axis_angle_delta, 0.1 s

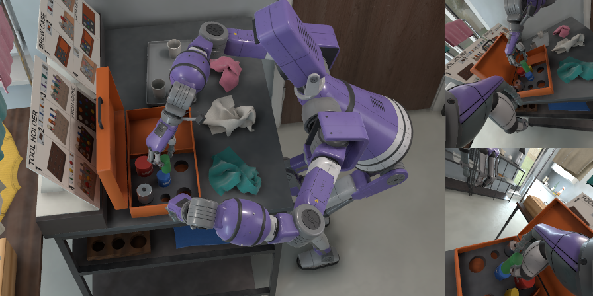R 591 128 944, 0 0 -100, 78 62 0, 23, tips 16 26 124, 23 65 125, 6 65 126, -10 43 56. L 538 374 982, 0 0 -100, -50 87 1, 32, tips 15 -23 124, 21 -70 126, 4 -70 125, -12 -70 122. Base. Camera 523 1233 2507, -6 -58 -81, -99 12 -2

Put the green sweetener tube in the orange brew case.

right position: 0.7 3.8 -0.8; rotation: 0.09 -0.15 0.99 2.9; gripper: 0.9; thumb: 0.0 1.5 -0.4; index: -0.1 -0.6 -0.1; middle: 0.0 -0.8 -0.3; ring: 0.0 0.0 0.0
left position: 0.0 0.0 0.0; rotation: -0.99 0.01 -0.12 0.1; gripper: 3.1; thumb: 0.0 0.0 0.0; middle: 0.0 0.0 0.0; ring: 0.0 -0.1 0.0
base: 0.0 0.0 0.0
